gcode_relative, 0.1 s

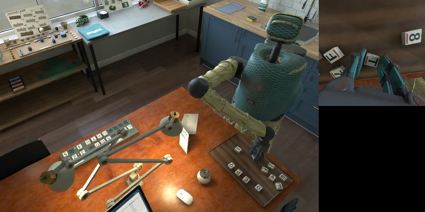R 408 198 34, 0 0 -100, -61 -79 0, 43. Base. Camera 1390 314 1301, -50 -50 -71, -68 73 -3

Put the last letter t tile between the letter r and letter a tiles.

G91 G1 X0.0 Y0.0 Z0.0 A0.0 B0.0 C0.0 S22.1
